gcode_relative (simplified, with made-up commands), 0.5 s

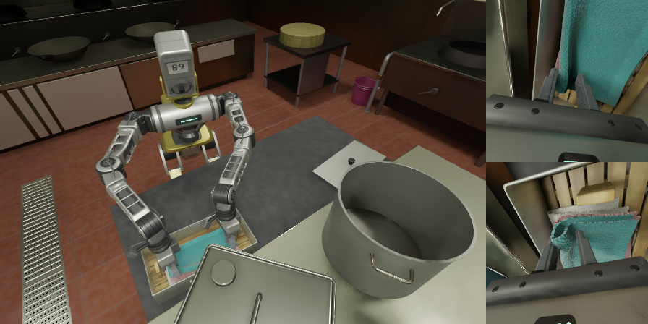R 659 -211 69, 28 12 -95, -95 -9 -29, 29. L 640 -10 71, 31 -6 -95, -95 -9 -30, 30. Base. Camera 1072 -129 892, -67 27 -69, 39 92 -1

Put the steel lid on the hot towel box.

T1 G91 G1 X-1.3 Y-0.1 Z19.0
T2 G91 G1 X-0.3 Y1.8 Z19.9 A0.0 B0.0 C0.2 S30.2
